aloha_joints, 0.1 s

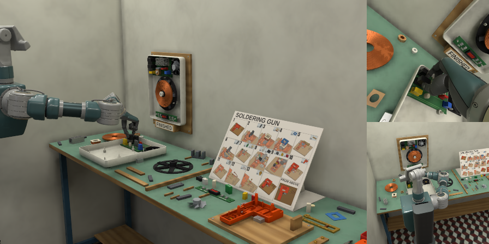R joints 80 25 -86 88 -134 72 -112, 650 -5 64, 3 0 -100, 100 0 3, 4, tips 15 33 124, 16 60 126, 7 45 63, -10 42 56, -22 41 51. Torso joints 618. Base. Camera -442 -1816 605, 61 76 -22, 78 -63 -1
[1.398, 0.445, -1.504, 1.538, -2.347, 1.265, -1.951, 0.05, 0.015, 0.033, 0.124, 0.016, 0.060, 0.126, 0.007, 0.045, 0.063, -0.010, 0.042, 0.056, -0.022, 0.041, 0.051, 0.618, 0.000, 0.000, 0.000]

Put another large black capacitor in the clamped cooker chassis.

[1.393, 0.443, -1.508, 1.534, -2.352, 1.259, -1.949, 0.00, 0.017, 0.047, 0.120, 0.018, 0.046, 0.121, 0.007, 0.046, 0.063, -0.010, 0.042, 0.057, -0.021, 0.041, 0.052, 0.618, 0.000, 0.000, 0.000]
